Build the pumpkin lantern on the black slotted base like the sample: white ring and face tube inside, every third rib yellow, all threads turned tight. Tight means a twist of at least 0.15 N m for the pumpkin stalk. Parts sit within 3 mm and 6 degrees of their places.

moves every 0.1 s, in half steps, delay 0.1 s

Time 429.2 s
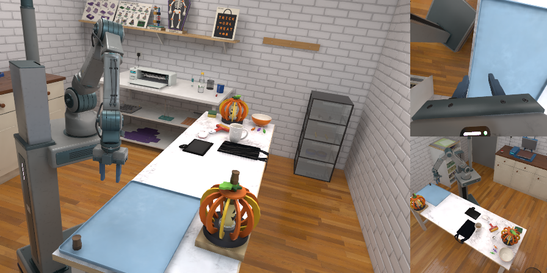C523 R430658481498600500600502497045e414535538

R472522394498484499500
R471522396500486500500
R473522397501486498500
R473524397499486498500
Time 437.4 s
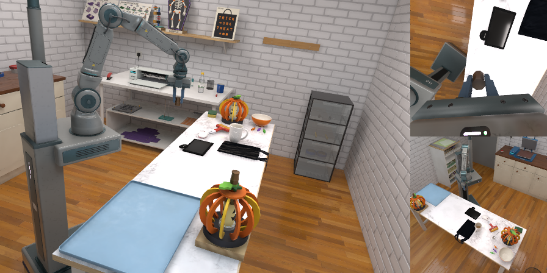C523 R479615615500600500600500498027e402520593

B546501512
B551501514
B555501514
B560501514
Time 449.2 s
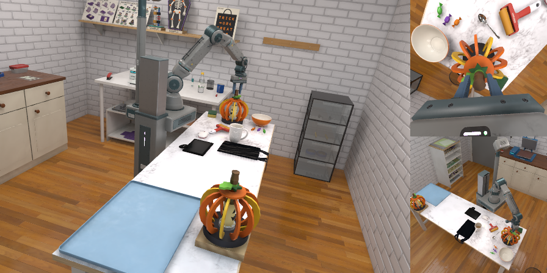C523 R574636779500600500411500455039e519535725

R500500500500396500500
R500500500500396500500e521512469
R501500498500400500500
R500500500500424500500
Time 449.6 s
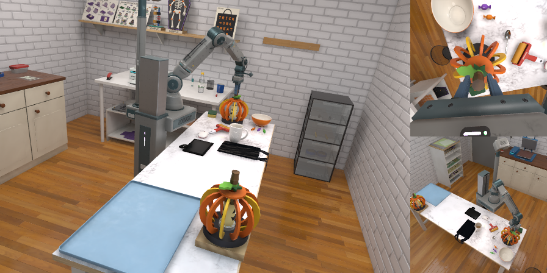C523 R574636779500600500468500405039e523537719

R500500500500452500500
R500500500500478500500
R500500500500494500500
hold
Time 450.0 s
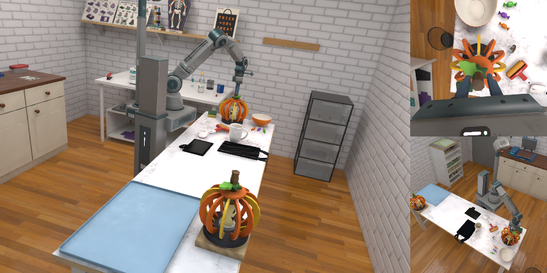C523 R574636779500600500499500400039e525538716

R498500499500500500462
hold
R500500500
hold
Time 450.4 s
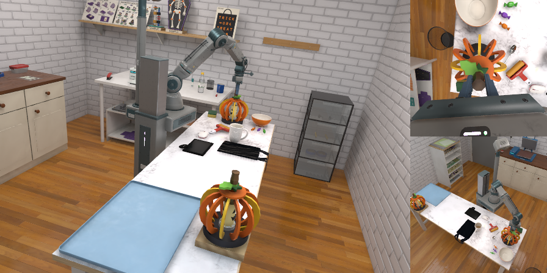C523 R574636780501600500499500400027e525538716

R501500498500506500500
R501500498500530500500
R501500498500560500500
R501500498500584500500
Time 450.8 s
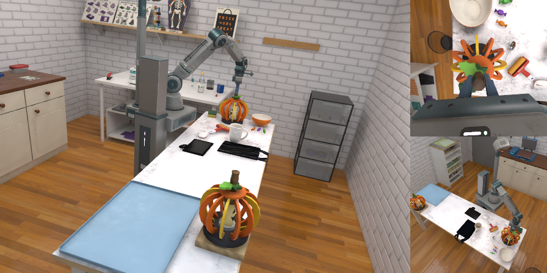C523 R574636780500600500484500401027e525538717

R501500498502598501500
R500498500502604501500
R500498500501606498500
R500498500501604498500
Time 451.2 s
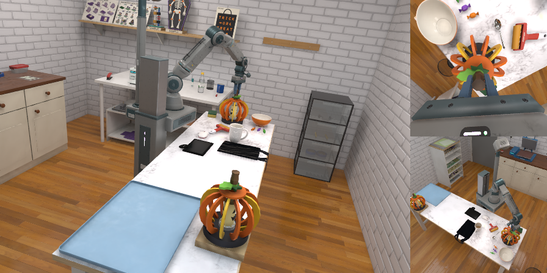C523 R574636779500600500422500437027e521536722

R500498500501604498500
R502498501501604498500
R502498501502604499500
R502498501502604499500
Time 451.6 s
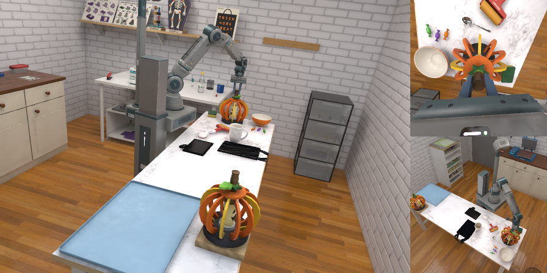C523 R574636779500600500401500510027e517534728

R502498501501604498500
R502498501500604500500e489498518
R504498501500606500500
R504498501501606498500
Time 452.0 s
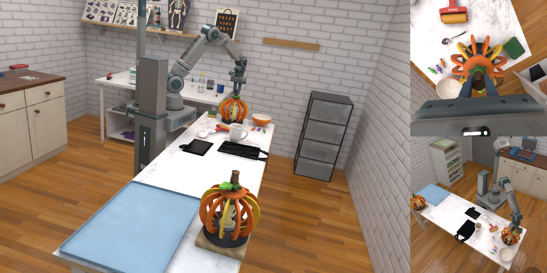C523 R573636779500600500437500577027e514533732

R502498501501604498500
R502498501500604500500
R502496501500604500500
R502498501502604501500
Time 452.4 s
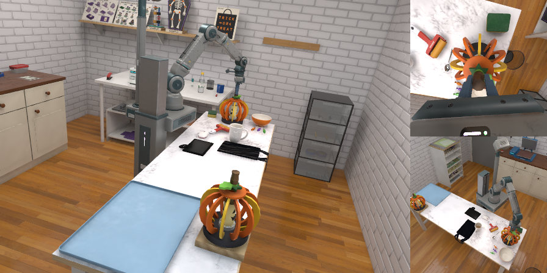C523 R574636779500600500510500599027e510533737

R502498501502604499500
R502496499501604498500
R501496498500604500500
R498496499502604501500
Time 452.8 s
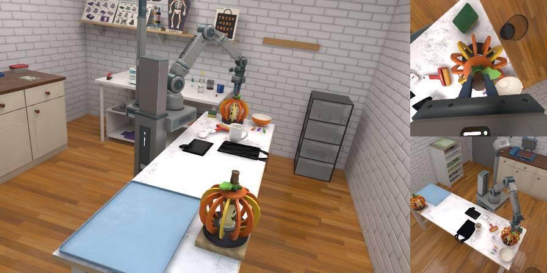C523 R574636779500600500577500564027e507533742

R498496499502604501500e489500516
R498496499500604500500
R498496499500604500500
R498496499500604500500
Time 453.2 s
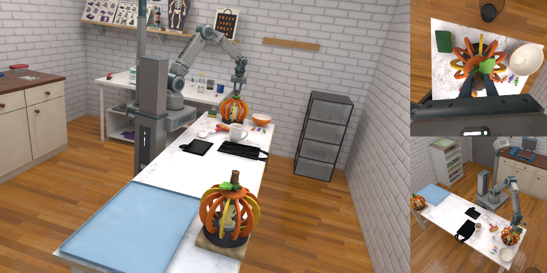C523 R574636779500600500600500491027e505533746

R496496499500600500500
R496496499500576500500
R496496499500548500500
R498496499500524500500
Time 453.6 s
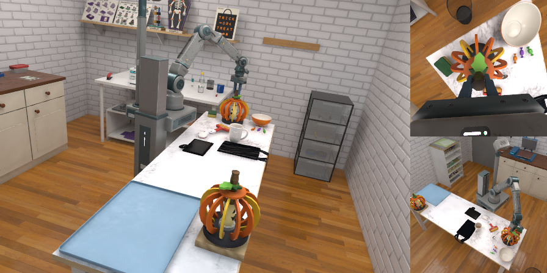C523 R574636779501600500574499433027e502535751

hold
hold
R496496499500498500512
hold
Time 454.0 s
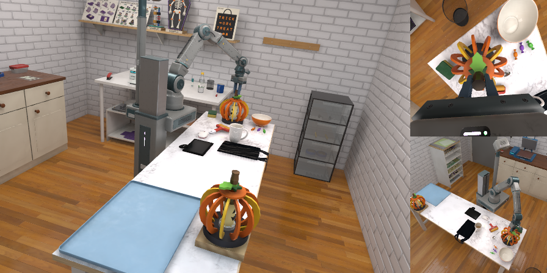C523 R574636779500600500569499428027e502535752

hold
hold
R500502500500494500500
R500500500500470500500
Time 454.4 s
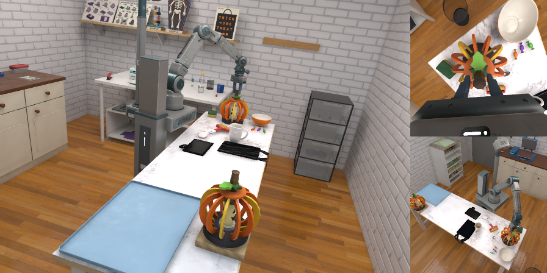C523 R574636779501600500570499429039e501535752

R500500500500440500500
R500500500500416500500
R500500500500402500500
R500500500500398500500
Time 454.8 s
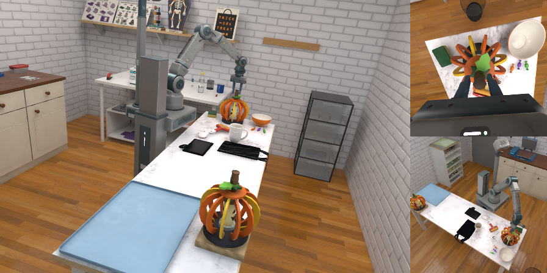C523 R574636779500600500595500470039e503534749

R500500500498396499500e516496471
R500500500498396499500
R501498498500396500500
R500500500500396500500
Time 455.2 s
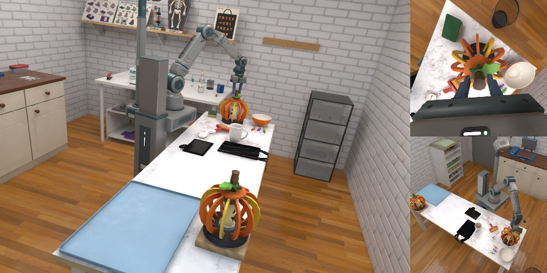C523 R574636779501600500589500546039e506533744

R500500500500396500500
R500500500500396500500
R501500498498396499500
R501500498498396499500
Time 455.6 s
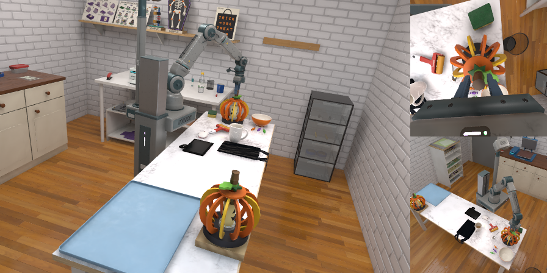C523 R574636779501600500531500595039e509533739

R500500500500396500500
R500500500499396502500
R500500500498396499500
R500500500498396499500e518502474
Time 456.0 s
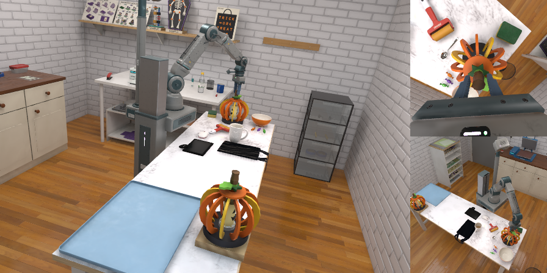C523 R574636779500600500455500589039e512533735

R500500500500396500500
R501500498500396500500
R500500500500396500500
R500500500498396499500
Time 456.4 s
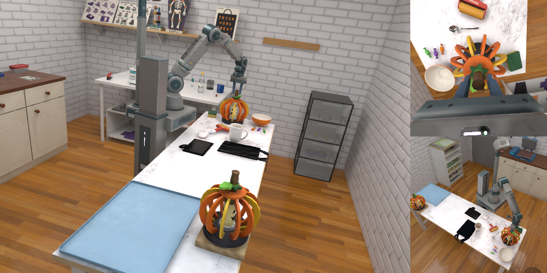C523 R574636779500600500405500531039e515533729

R501500498498396499500
R500500500499396502500
R500500500499396502500
R500500500500396500500
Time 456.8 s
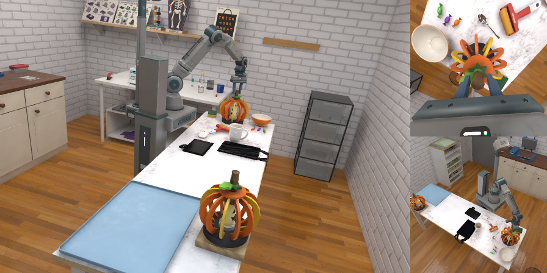C523 R574636779500600500411500455039e519535725

R500500500500396500500e521510471
R498500499500396500500
R501502498500400500500
R500500500500424500500
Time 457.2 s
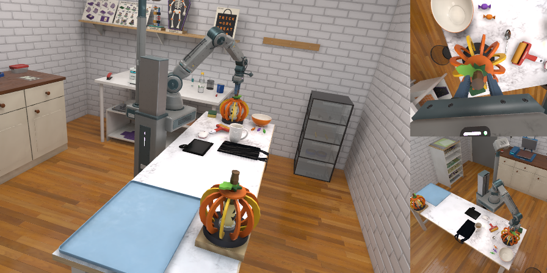C523 R574636779500600500468500405039e523537719

R499500502500452500500
R502500501500476500500
hold
hold
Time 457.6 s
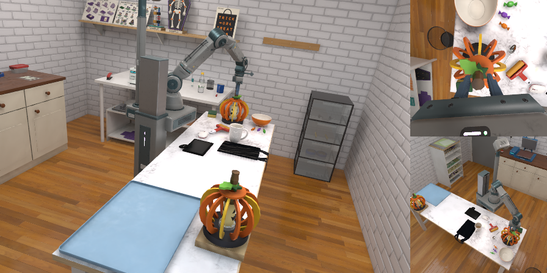C523 R574636779500600500500500400039e525538716

R498500501500502500462
hold
hold
hold
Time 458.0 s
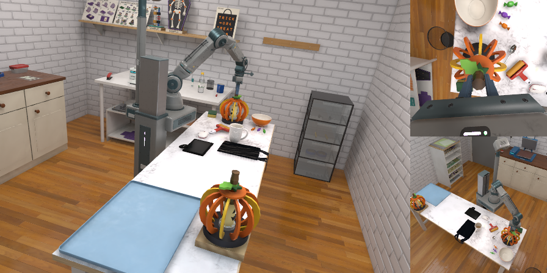C523 R574636780500600500499500400027e525538717

R499500498500504500500
R499500498500530500500
R499498498500560500500
R499498498500584500500
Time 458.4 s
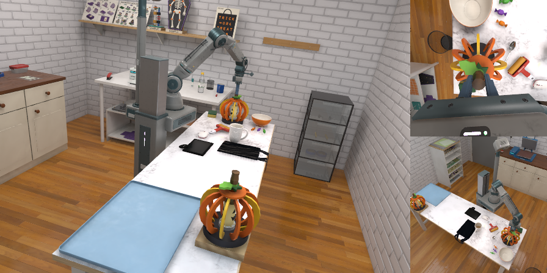C523 R574636780500600500484500401027e525538717

R499498498500600500500
R500498500500606500500
R500498500501606498500
R499498498501606498500
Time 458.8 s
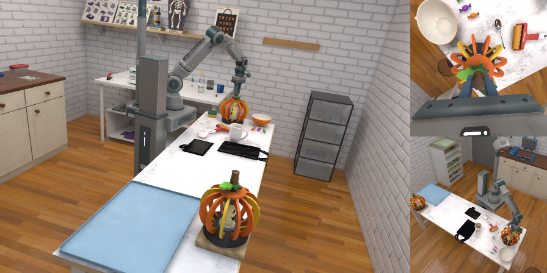C523 R574636780500600500422500437027e521536722

R499498498501604498500
R499498498500604500500e485494517
R500498500500606500500
R498498499501606498500
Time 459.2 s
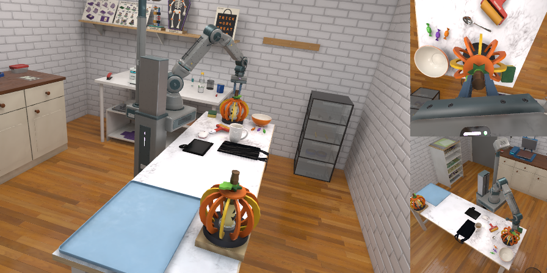C523 R574636779500600500400500510027e517534727

R498498499501604498500
R498498499501604498500
R500498500500604500500
R498496499500604500500
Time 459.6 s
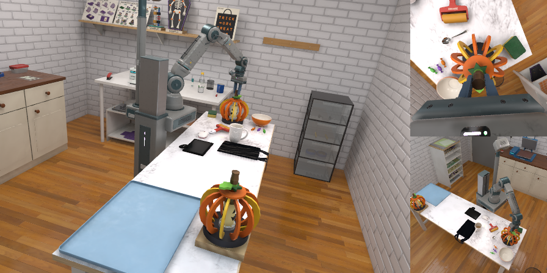C523 R574636779500600500437500577027e514533732

R498496499501606498500
R498496499500606500500
R498496499502604501500
R498496499502604501500
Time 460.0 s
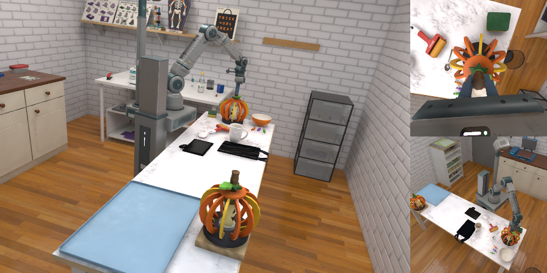C523 R574636779500600500510500599027e511533737

R498496501500604500500
R498496501500604500500e487500515
R498496501502604499500
R498496501502604501500
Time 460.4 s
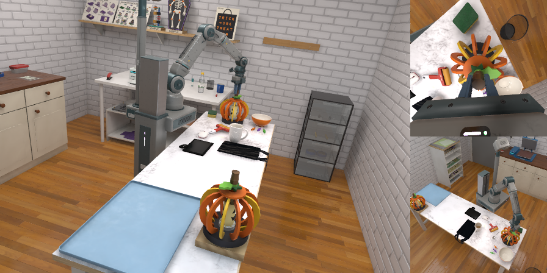C523 R574636779500600500577500564027e508533741

R498496501500604500500
R498496501500604500500
R498496501500604500500
R498496501500604500500
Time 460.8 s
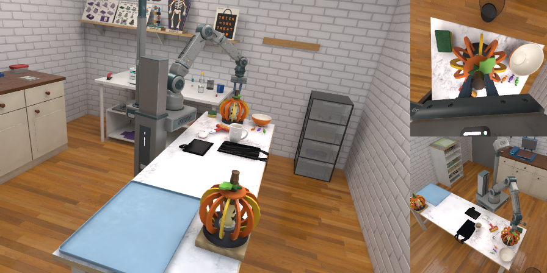C523 R574637779500600500600500491027e505534746

R498496501502600501500
R498496501502576501500
R499496502500548500500
R498496501500524500500
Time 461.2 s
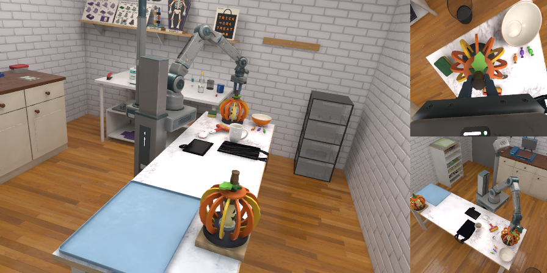C523 R574637779500600500575500433027e502535751

hold
hold
R499496502500500500512
hold
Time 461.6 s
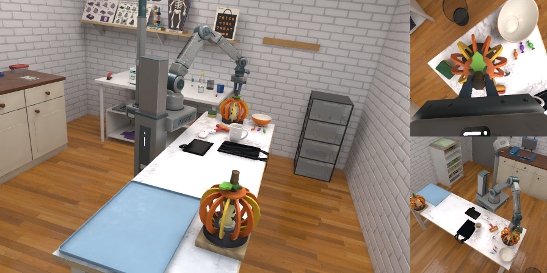C523 R574637779500600500570500428027e502535752

hold
R500498500500498500500
R500500500500494500500
R500500500500468500500
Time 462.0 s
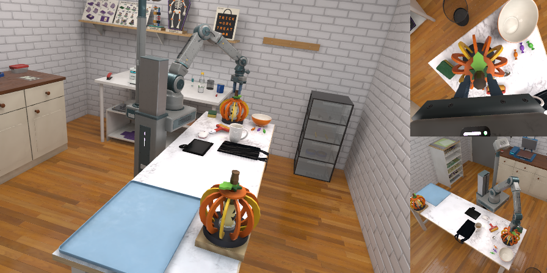C523 R574636779500600500570500429039e501535752

R501500498500440500500
R501500498500416500500
R498500499500402500500
R500500500500398500500e516494471
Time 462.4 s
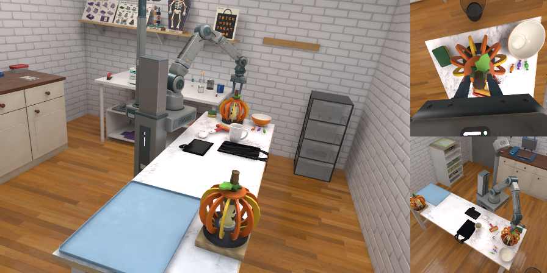C523 R574636779500600500596500470039e503534749

R500500500500396500500
R501500498500396500500
R500500500498396499500
R500500500498396499500
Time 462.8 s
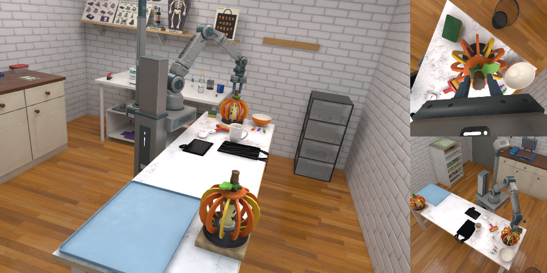C523 R574636779500600500589500546039e506533744

R500500500500396500500
R501500498500396500500
R500500500500396500500
R500500500500396500500
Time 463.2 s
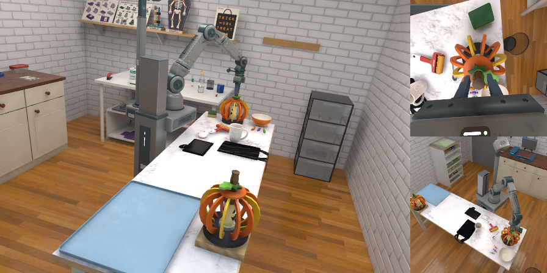C523 R574636779500600500531500595039e509533739

R500500500500396500500e518500474
R501500498498396499500
R501500498498396499500
R500500500500396500500
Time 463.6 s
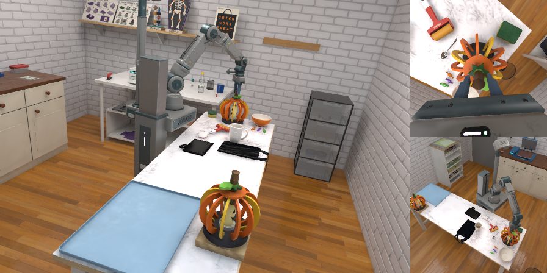C523 R574636779501600500455500589039e512533734

R500500500500396500500
R500500500498396499500
R498500499498396499500
R500500500500396500500e518508472
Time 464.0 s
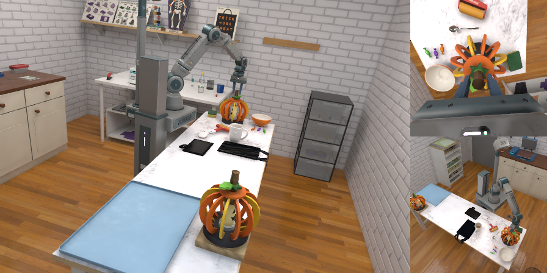C523 R574636779501600500405501531039e515533730

R501500498500396500500
R501500498498396499500
R499500502498396499500
R499500502499396502500
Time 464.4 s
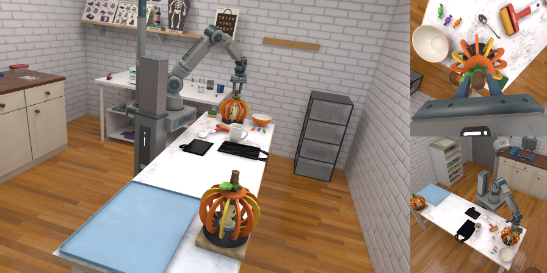C523 R574636779501600500411501455039e518535725

R501500498499396502500
R501500498500396500500
R500500500500400500500e522512473
R500500500500424500500
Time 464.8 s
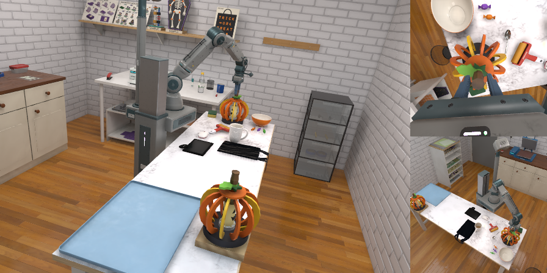C523 R574636779500600500468500405039e522537720

R502502499500452500500
R500500500500476500500
hold
hold
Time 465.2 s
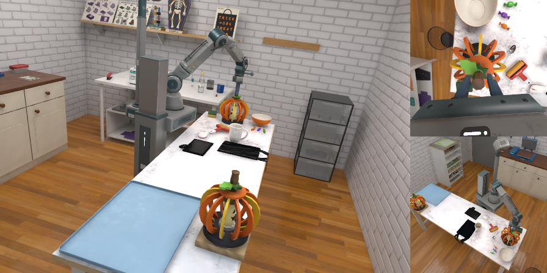C523 R574636779500600500500500400039e525538716

R500500500500502500462
hold
hold
hold
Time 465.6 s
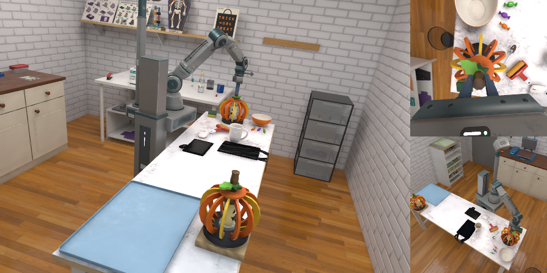C523 R574636779500600500499500400027e525538717

R499500498500504500500
R499500498500530500500
R498500499500560500500
R498500499500584500500
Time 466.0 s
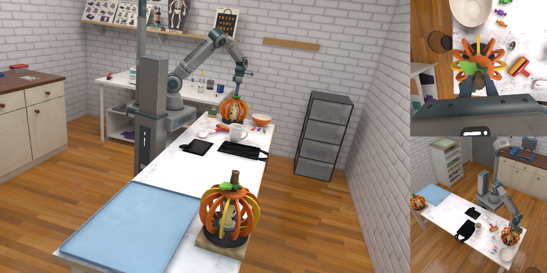C523 R574636779500600500484500401027e525538717

R498500499500598500500
R498500499500604500500
R498498499501606498500
R500498500501606498500
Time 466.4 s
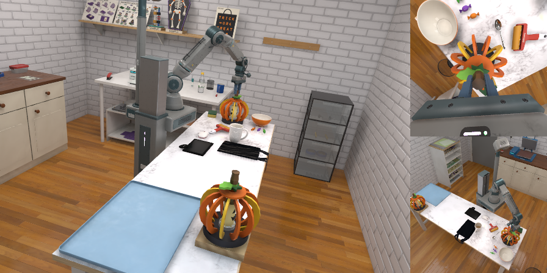C523 R574636779500600500422500437027e521536722

R500498500502604499500
R500498500502604499500
R500498500500604500500e487496517
R500498500500604500500
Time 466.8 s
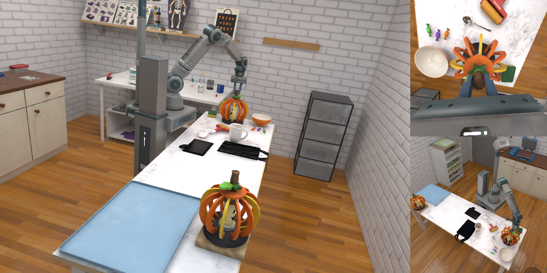C523 R574636779500600500401500510027e517534728

R500498500500604500500
R500498500500604500500
R500498500500604500500
R500498500501604498500
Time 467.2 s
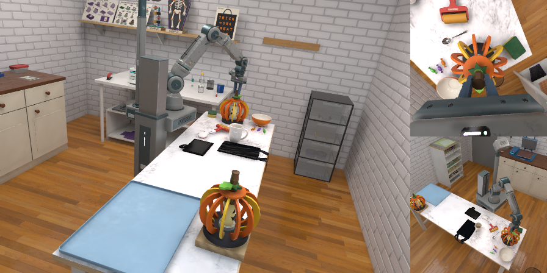C523 R574636779500600500436500577027e514533732

R500498500501606498500
R500498500500606500500
R500496500502604501500
R500496500502604501500
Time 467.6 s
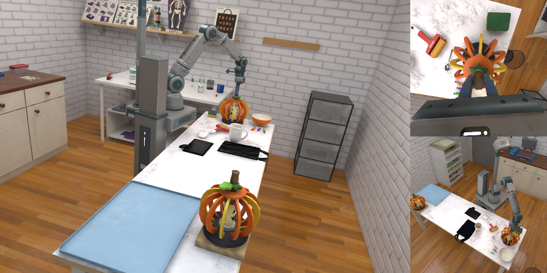C523 R574636779500600500510500599027e510533737

R500496500502604501500
R500496500500604500500
R500496500500604500500e487500515
R500496500501604498500
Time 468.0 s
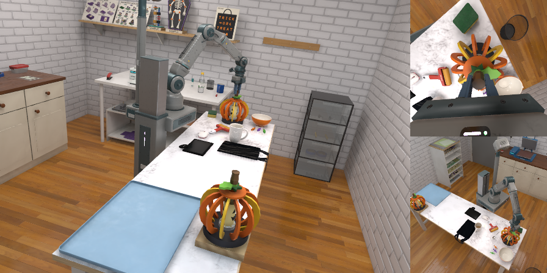C523 R574636779500600500577500564027e508533742

R499496502501604498500
R499496502502604501500
R499496502502604499500
R498496501500604500500
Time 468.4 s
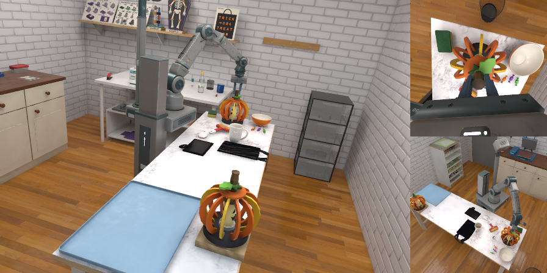C523 R574636779500600500600500491027e505534746

R498496499500600500500
R498496501500576500500
R498496501500548500500
R498496499500524500500
